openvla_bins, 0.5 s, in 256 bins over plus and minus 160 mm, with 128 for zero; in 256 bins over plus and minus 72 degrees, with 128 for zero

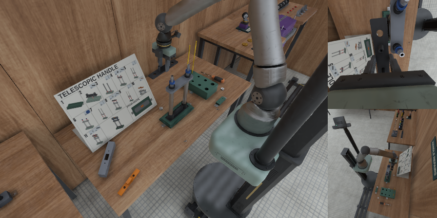R 0 -210 978, 0 67 74, 74 50 -45, 35. Base. Camera 1633, 0 -67 -74

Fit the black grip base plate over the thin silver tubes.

192 117 122 128 130 129 0 128 128 128
